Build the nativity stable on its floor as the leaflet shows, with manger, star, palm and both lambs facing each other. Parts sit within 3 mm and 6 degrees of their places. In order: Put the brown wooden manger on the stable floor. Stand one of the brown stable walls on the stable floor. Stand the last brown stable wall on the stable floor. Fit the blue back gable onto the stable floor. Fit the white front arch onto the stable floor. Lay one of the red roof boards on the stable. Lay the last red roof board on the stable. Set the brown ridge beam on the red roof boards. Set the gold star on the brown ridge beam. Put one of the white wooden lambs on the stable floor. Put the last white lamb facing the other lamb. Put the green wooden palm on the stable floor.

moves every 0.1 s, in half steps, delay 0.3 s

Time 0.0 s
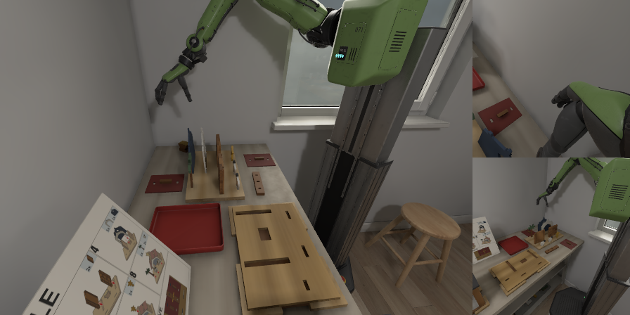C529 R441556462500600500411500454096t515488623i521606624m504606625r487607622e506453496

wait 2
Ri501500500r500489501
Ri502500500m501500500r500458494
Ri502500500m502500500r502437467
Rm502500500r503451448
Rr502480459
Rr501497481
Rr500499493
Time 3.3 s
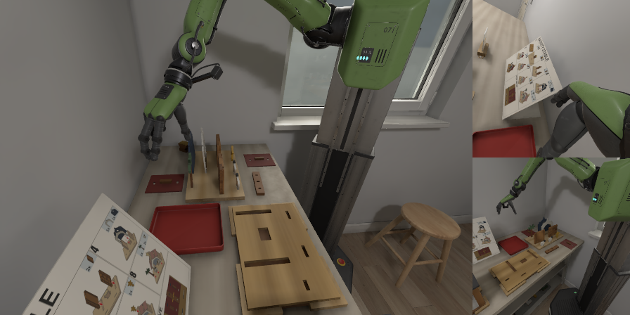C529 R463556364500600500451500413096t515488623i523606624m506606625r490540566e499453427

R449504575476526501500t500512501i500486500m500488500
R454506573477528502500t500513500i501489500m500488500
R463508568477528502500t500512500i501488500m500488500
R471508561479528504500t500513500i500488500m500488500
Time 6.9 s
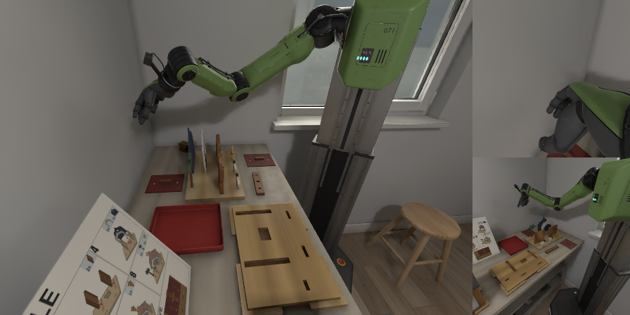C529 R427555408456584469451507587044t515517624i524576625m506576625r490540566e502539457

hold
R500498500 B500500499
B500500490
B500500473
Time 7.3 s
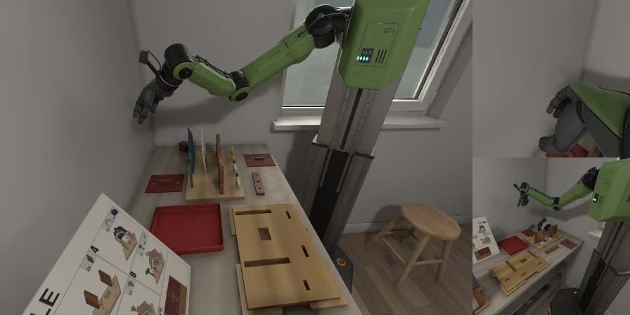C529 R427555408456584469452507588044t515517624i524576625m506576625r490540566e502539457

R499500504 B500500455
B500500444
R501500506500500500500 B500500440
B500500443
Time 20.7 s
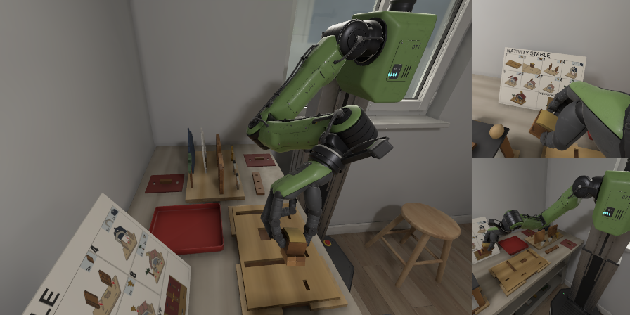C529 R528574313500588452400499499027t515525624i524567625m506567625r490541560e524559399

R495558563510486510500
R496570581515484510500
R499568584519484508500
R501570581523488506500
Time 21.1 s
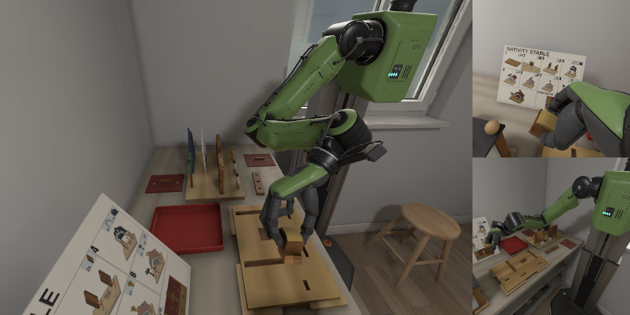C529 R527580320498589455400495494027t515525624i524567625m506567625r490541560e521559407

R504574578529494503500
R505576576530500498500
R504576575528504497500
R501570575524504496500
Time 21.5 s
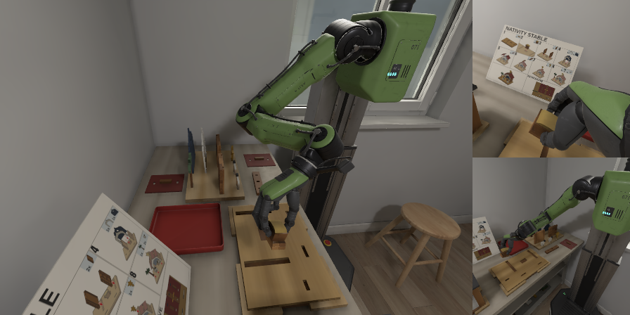C529 R526595338498596471402493484027t515525624i524567625m506567625r490541560e516557421

R500562572519504495500
R501548562515504497500
R500532544510504498500
R501516521
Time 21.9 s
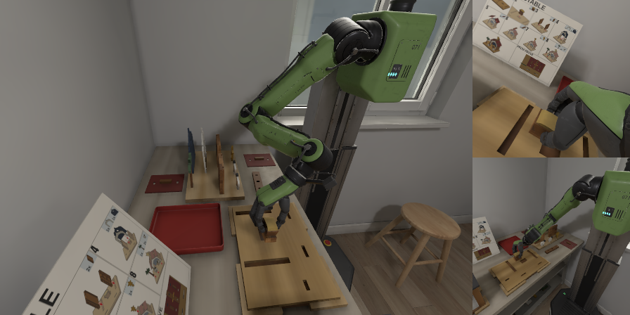C529 R526611355499599488401498486027t515525624i524567625m506567625r490541560e519559431

R502506507
hold
hold
hold
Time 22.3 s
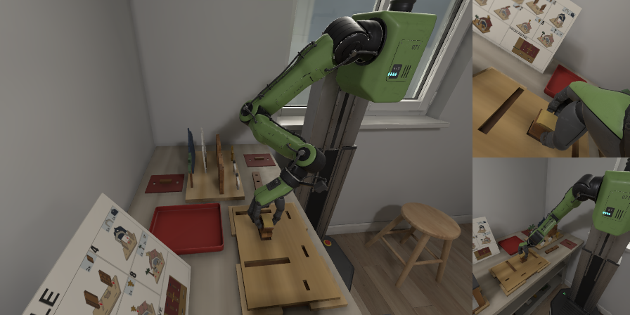C529 R526615361500600492401499487027t515525624i524567625m506567625r490541560e519559435

R500498500
R498502499498500499500
R497510500493498497500
R496514502491498495500
R497510503
R499506502
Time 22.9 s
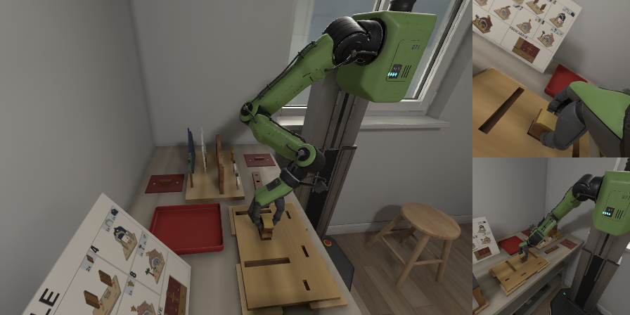C529 R526616361501599490401500487027t515525624i524567625m506567625r490541560e519558436

R500506500
hold
R500502503
hold
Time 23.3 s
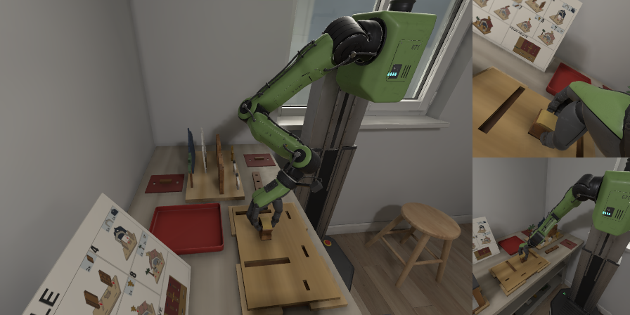C529 R526618361503599488401501486027t515525624i524567625m506567625r490541560e518558437

R502502501504500501500
R503504497509500502500
R502506494509500502500
R499504494509500502500
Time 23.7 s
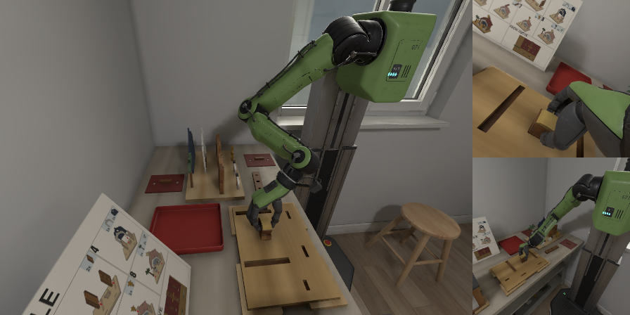C529 R526618362503599489401501486027t516525624i524567625m506567625r490541560e519558437

hold
hold
hold
R500500500
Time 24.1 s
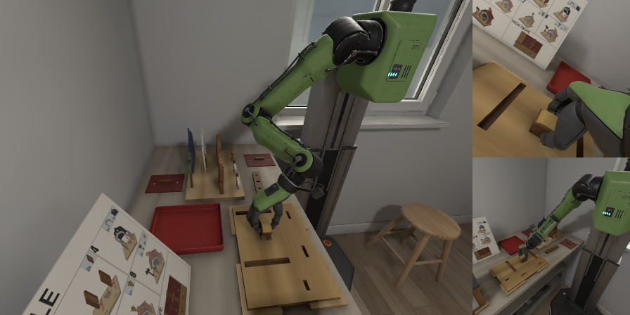C529 R526619361502600495401501486027t516525624i524567625m506567625r490541560e521561435

R501502498503500500500
R500504497
R498506499
R500504500
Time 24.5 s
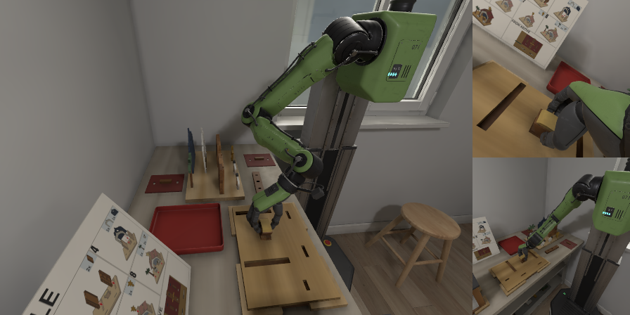C529 R526620361502600495401501486027t516525624i524567625m506567625r490541560e522561435

hold
Rt501507499i499497500m500498500r500501499
hold
Rt500505499i499498500m500499500
Rt500501500i500499500r500499500
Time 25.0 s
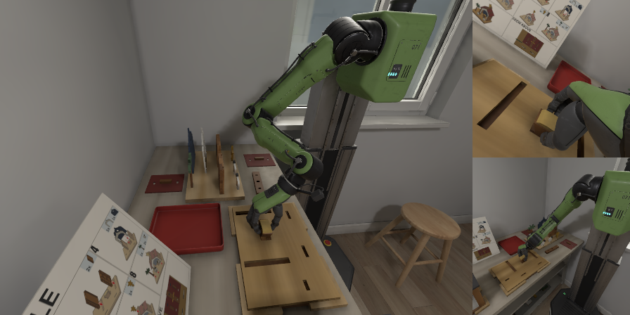C529 R526620361502600496401501486027t516525624i524567626m506567625r490542559e522562435

Rt500499500i501500500m500500499r500499501
Rt500497500i501502500m500502500
Rt500497500i500504500m500504500
Rt500496500i500505499m500505500
Rt500496500i500505500m500506500r500499503
Ri500504500r500499504
Rr500499504
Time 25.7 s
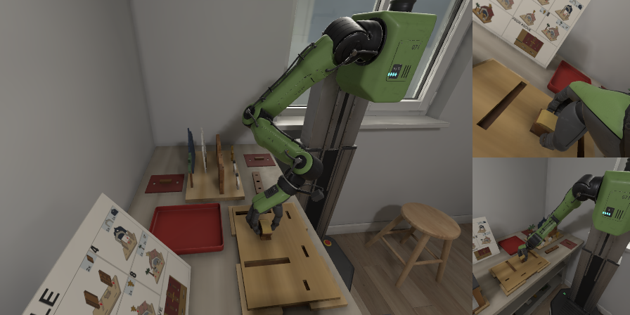C529 R526620361502600496401501486033t515522625i524570626m506570625r490541560e522562435

Rr500500503
hold
hold
R500486500500500503500t500502500i499499500r500500501
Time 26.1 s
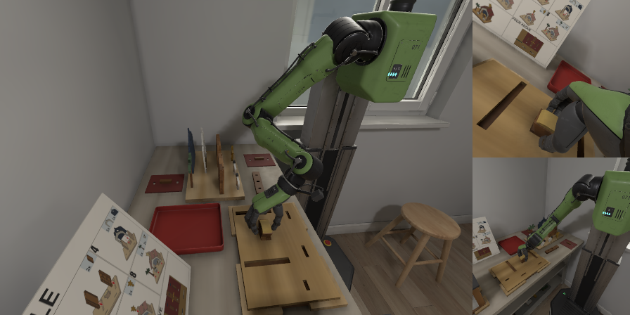C529 R526620361502600496401501486042t515518625i524575626m506575625r490540565e522562435

R504470501499500504500m500499500
R514454501497500503500t500501500
R526442503496500502500
R542426506490500500500
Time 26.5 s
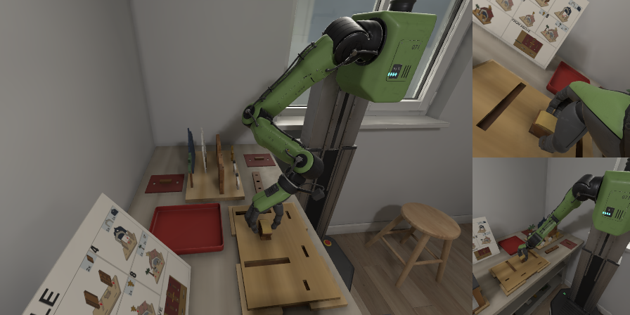C529 R526617361500600496401500486040t515520625i524574625m506575625r490540566e521561434

R552418506484498495500
R558426495484490492500
R556440481488478493500
R547462471498470496500
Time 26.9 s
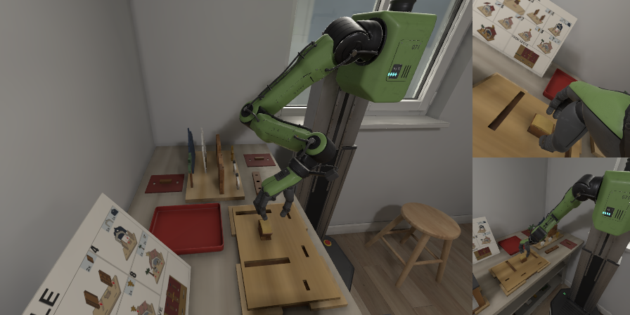C529 R534602361501599488401499486039t515520625i523574625m506574625r490540566e519559434

R535478467507466501500
R528486469510466503500
R523488475511466506500
R521488481512466507500
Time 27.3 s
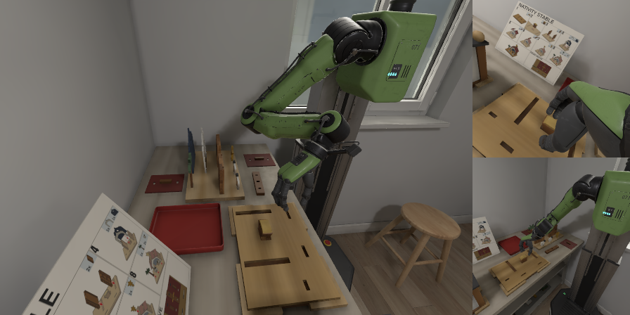C529 R544593356507599486406502466039t515520625i523574625m506574625r490540566e522562430

R519488482511464509500
R518488484511464509500
R518488484511466509500
R518488484511466509500
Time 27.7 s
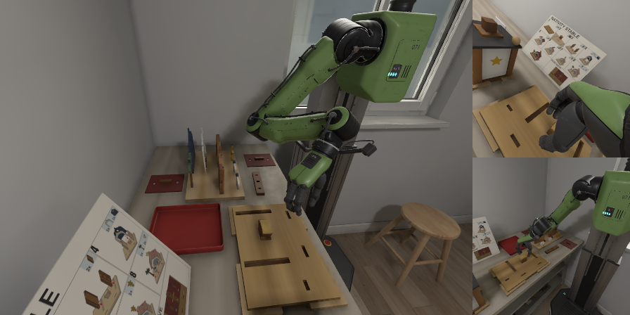C529 R549590352503600496418501443039t515520625i523574625m506574625r490540566e526566425

R515486484510466510500
R507484485510468513500
R499482486507468516500
R487478487508470519500
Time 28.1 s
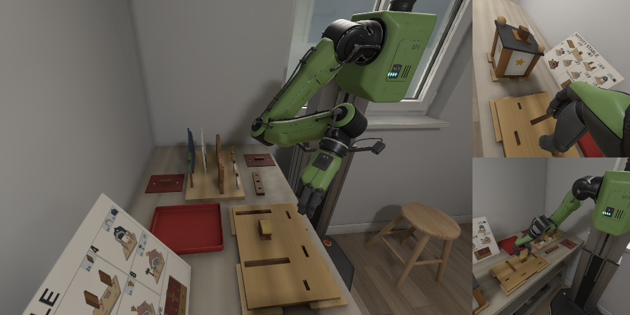C529 R552587349496600504435500424039t515520625i523574625m506574625r490540566e530569421

R476476488508472522500
R469474488508474525500
R466472488509476528500
R465468489509478528500
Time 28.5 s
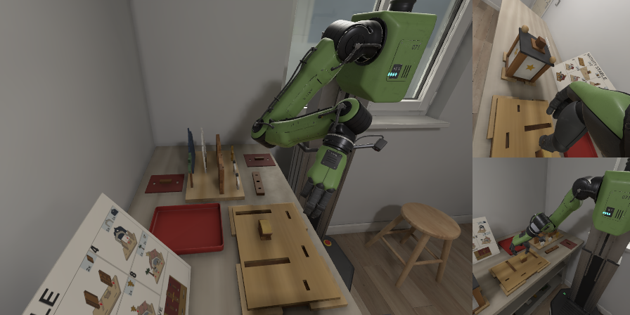C529 R549583346480598508454497411039t515520625i523574625m506574625r490540566e528567417

R465468489509478528500
R465466489509478528500
R465466489510478529500
R465464489510480529500
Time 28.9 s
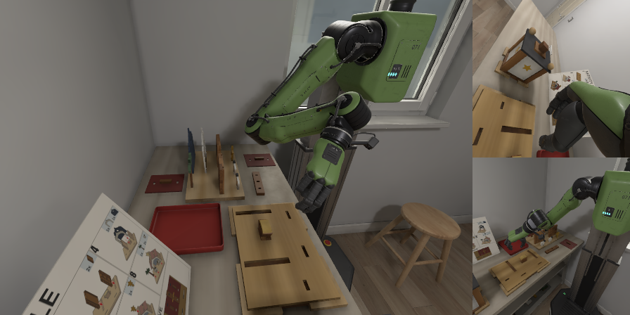C529 R540576343459591508471496405039t515520625i523574625m506574625r490540566e522562413

R466464491509482528500
R479476494506488518500
hold
hold
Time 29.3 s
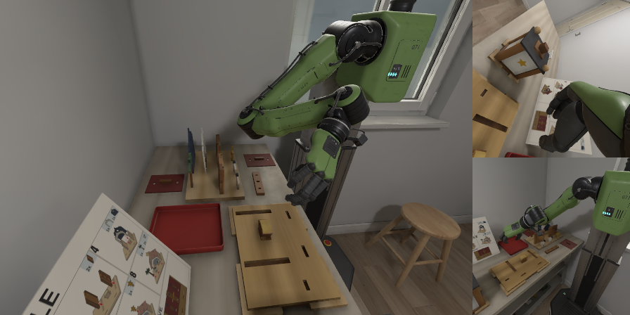C529 R532568341439579507486498401039t515520625i523574625m506574625r490540566e516555411

hold
hold
R499500502 B501500501
B506500502
B517500504
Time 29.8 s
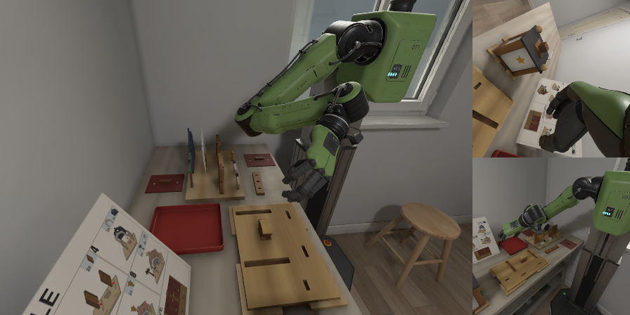C529 R531567341437577506488499401039t515520625i523574625m506574625r490540566e515554410

B530500506
B541500509
B550501512
B557501514
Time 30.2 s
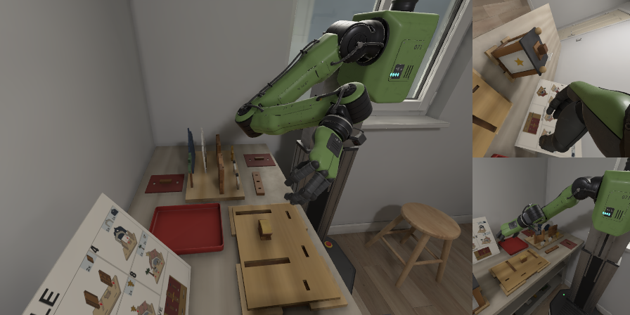C529 R533566335437577505489498401039t515520625i523574625m506574625r490540566e517554403

B562501513
B565501512
B564501513
B561501513
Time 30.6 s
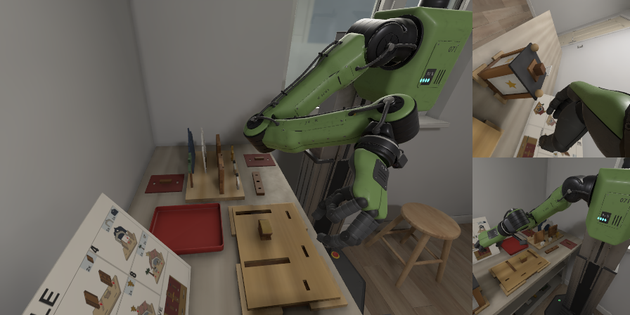C529 R543567307437577503493498400039t515520625i523574625m506574625r490540566e523554375

B556501512
B549500510
B538500507
B528500507
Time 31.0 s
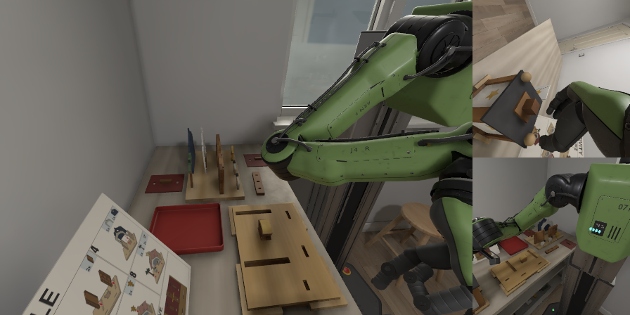C529 R555567277437577501497499400039t515520625i523574625m506574625r490540566e532554346

B516500505
B505500500
B499500493
B499500485
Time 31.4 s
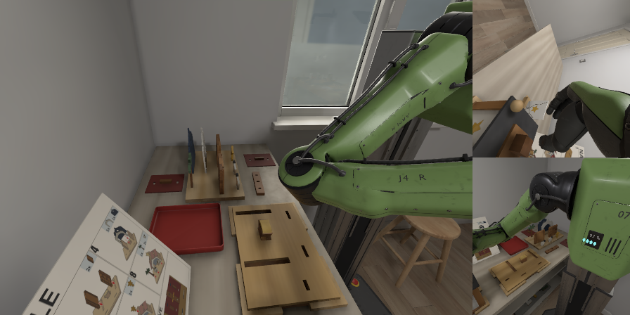C529 R560567264437577500499499400039t515520625i523574625m506574625r490540566e537554332

B500500477
R500502497 B500500470
B500500462
R499500502500500500500 B500500455
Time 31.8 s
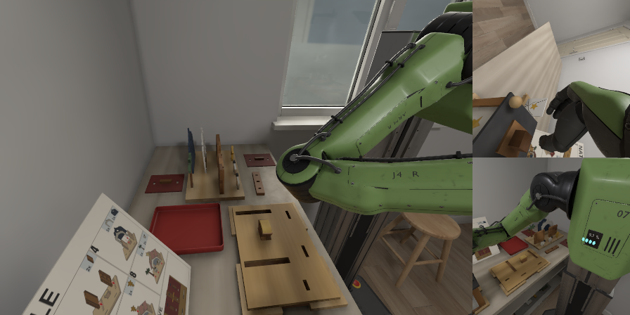C529 R556567268437577502495498400039t515520625i523574625m506574625r490540566e535554336

R499498504 B500500448
B500500442
B500500436
R500500500 B500500432
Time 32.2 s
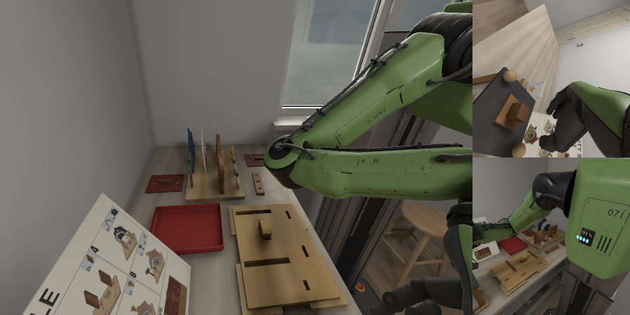C529 R541567279437577510482499402039t515520625i523574625m506574625r490540566e529554349

B500500427
B500500424
B500500421
B500500418
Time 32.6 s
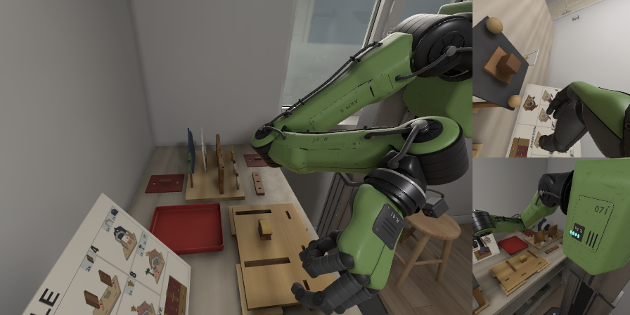C529 R522567299441577523462499407039t515520625i523574625m506574625r490540566e525553371

B500500416
B500500416
B500500416
B500500417
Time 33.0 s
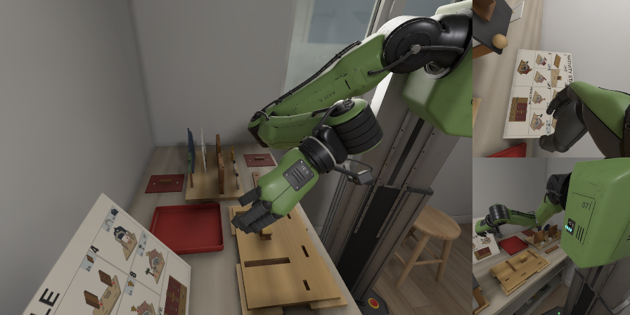C529 R506567329448577537441499419039t515520625i523574625m506574625r490540566e525553398

B500500419
B500500422
B500500424
B500500428
